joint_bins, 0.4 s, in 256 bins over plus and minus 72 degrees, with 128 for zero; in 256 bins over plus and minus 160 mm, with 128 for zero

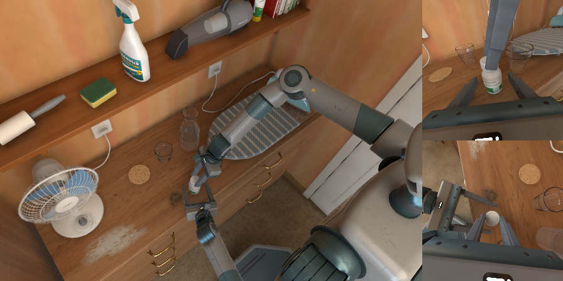R joints 88 -1 -130 85 -100 31 -156, 585 129 945, 12 32 -94, 94 -34 1, 42. L joints -9 11 -12 99 -137 24 -37, 582 135 881, 83 -42 -37, -46 -89 0, 90. Torso joints 927. Camera 167 517 2121, 38 -40 -83, -63 -77 8

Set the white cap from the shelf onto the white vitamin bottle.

128 128 128 128 128 128 128 65 130 127 127 125 128 128 127 179 128
